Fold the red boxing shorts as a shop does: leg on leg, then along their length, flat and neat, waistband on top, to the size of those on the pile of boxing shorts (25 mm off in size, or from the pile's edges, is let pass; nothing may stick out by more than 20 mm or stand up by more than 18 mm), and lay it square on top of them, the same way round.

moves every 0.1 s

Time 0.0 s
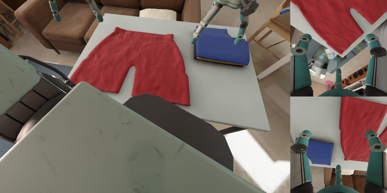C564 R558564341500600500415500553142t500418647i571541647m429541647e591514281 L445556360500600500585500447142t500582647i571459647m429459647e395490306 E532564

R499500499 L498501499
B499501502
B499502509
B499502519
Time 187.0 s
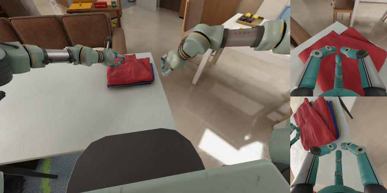C552 R526596370465585540559553439013t500486647i513507647m487507647e607530313 L464601400552551569585457468014t500514646i513493647m487492647e402540303 E491552

L474494459503502498500e472478479
L473495457503502498500
L473496456503502497500
L473497455503502497500e462498469
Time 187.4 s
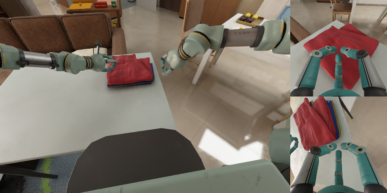C552 R526596370465585540559553439013t500486647i513507647m487507647e607530313 L455599387554547569583456465013t500514646i513493647m487493647e392531296 E491552

L473498455503502497500e459507466
L473499456e458513463
L474499457502502498500e460515461
L475500458502502498500e462519460
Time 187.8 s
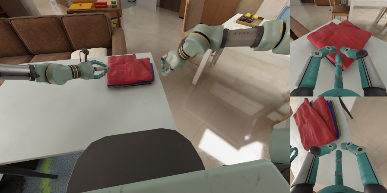C552 R526596370466585540559553439013t500486647i513507647m487507647e607530313 L446599373556544570581455463013t500514646i513493647m487493647e379533284 E491552

L476501460503502498500e463524457
L477501461e467528458
L478503463502501498500e469531456
L480502465502502498500e473534456
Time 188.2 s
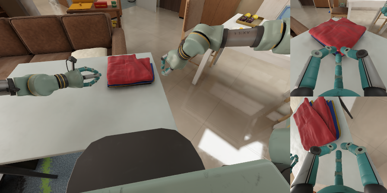C552 R526596370466585540559553439013t500486647i513507647m487507647e607530314 L438600361558541570580455460013t500514646i513493647m487493647e368540270 E491552

Re499500502 L482503468502502498500e475542454
Re498501502 L484503471e480546455
L485503474502501499500e485545458
L490501481e491530471
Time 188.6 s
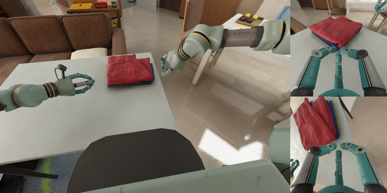C552 R526596370466585540559553439013t500486647i513507647m487507647e607530314 L432601351560539570578454458013t500514646i513493647m487493647e361553255 E491552

L495498489e496518484
L500497495
hold
hold
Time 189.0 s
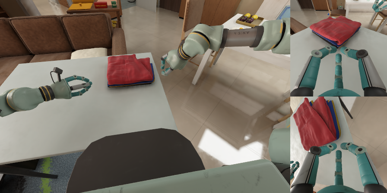C552 R526596370466585540559553439013t500486647i513507647m487507647e607530314 L430601349561538570578454457013t500514646i513493647m487493647e359557250 E491552

hold
hold
R501497497t500498500i501501500m499501500 L500497497500499500500t500502501i501499500m499499500
R502496496t500490500i508505500m492505500 L499495495499499500500t500510501i509495500m491495500
R504494494t500482500i515509500m485509500 L497492493499499501500t500518500i516491500m484491500
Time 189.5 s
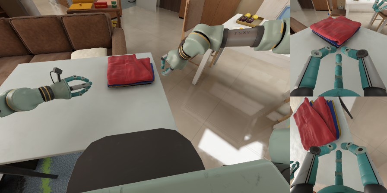C552 R526596369466585540559553439017t500483647i514508647m486508647e607530313 L430601348561538570578454458017t500517647i514492647m486492647e359556250 E491552

R505493493t500476500i521513500m479512500 L497491492499499501500t500524500i521488500m478488500
R505492492t500474500i524514500m476514500 L496490491499498501500t500527500i524486500m476486500
R505491492t500473500i525515500m475514500 L497490490498498501500t500527500i525486500m475486500
R505490492t500473499i525514499m475514499 L496489490498498502500t500527499i525485499m475486499
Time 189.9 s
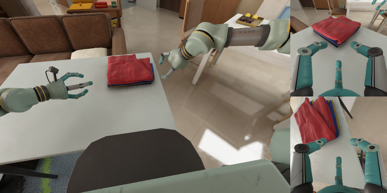C552 R528594367466585540559553439076t500453647i540523647m461523648e609529312 L428599346559539570579454459077t500548647i540477647m460477647e358552247 E491552

R506490491t500472500i525514499m475514499 L496488489498498502500t500526499i525485499m475486499
R506490490t500476500i524514499m476514499 L495488488498498502500t500524500i524486499m476486499
R507489490 L495487488498498502500
R507489490t500493500 L494487488498498502500
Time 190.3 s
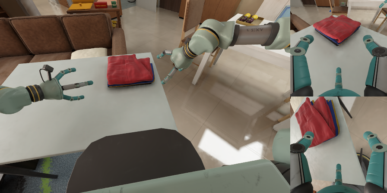C552 R529591365466585540559553439142t500422647i569540647m431540647e612528310 L426595343557542571581455462142t500578647i569460647m431460647e357550243 E491552

R507488490t500495499 L494487488498498502500t500505499i502499500
R506489489t500498499 L494486487498498501500t500502499
R507488489t500499500 L494486487498498501500
R507488489 L494486487498498501500
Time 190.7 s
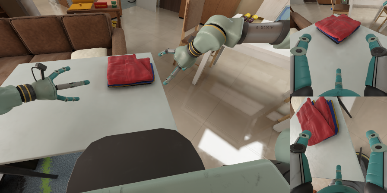C552 R531587362466585540559553439142t500418646i571541646m429541647e614527307 L424591339554545571582455466142t500582646i571459646m428459646e356549238 E491552

R507488489 L494486487498498502500
R507489489 L494487487498498502500
R507488490 L494487487498498502500
R507489489 L494487487498498502500
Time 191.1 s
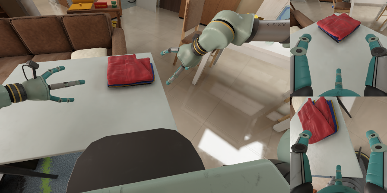C552 R534584358466585540559553439142t500418647i571541646m429541647e617526304 L421587335552548571584456469142t500582646i571459646m428459646e356548233 E491552

R506489490 L494487488498498502500
R506489490 L494487488498498501500
R506489490 L494488489498498501500
R506490491 L494488489498498501500
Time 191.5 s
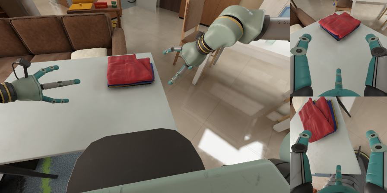C552 R536581355466585540559553439142t500418647i571541646m429541647e619525301 L419584331549550571585457472142t500582646i571459646m428459646e356548228 E491552

R506490491e504495493 L495489490
R505491492e505495493 L495489490499499501500
R505492492 L496490491499499501500
R504493493 L496491492499499501500
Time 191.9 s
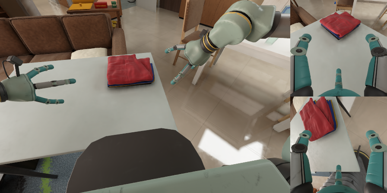C552 R537578353465585540559553439142t500418647i571541646m429541647e621523299 L417580328547552571586457474142t500582646i571459646m428459646e356548224 E491552

R504494494 L497493493499499501500
L498494495499499501500
hold
R501498499
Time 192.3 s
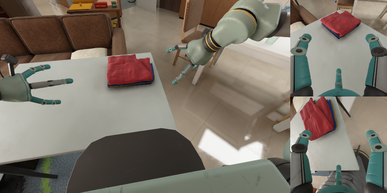C552 R538577352466585540559553439142t500418647i571541646m429541647e622523298 L416579327546553571587458475142t500582646i571459646m428459646e356548223 E491552

hold
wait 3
R502499498
hold
hold
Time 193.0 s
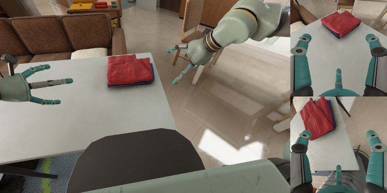C552 R538577352466585540559553439142t500418647i571541646m429541647e622523297 L416579327546553571587458475142t500582646i571459646m428459646e356548223 E491552

hold
hold
hold
hold
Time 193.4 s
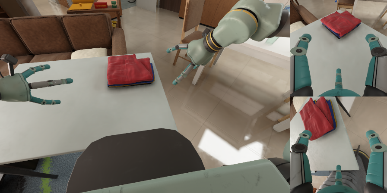C552 R538577352466585540559553439142t500418647i571541646m429541647e622523297 L416579327546553571587458475142t500582646i571459646m428459646e356548223 E491552

hold
hold
hold
hold
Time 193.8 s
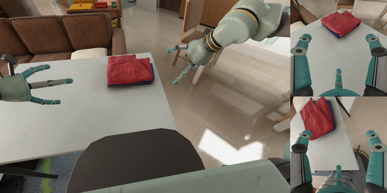C552 R538577352466585540559553439142t500418647i571541646m429541647e622523297 L416579327546553571587458475142t500582646i571459646m428459646e356548223 E491552

done
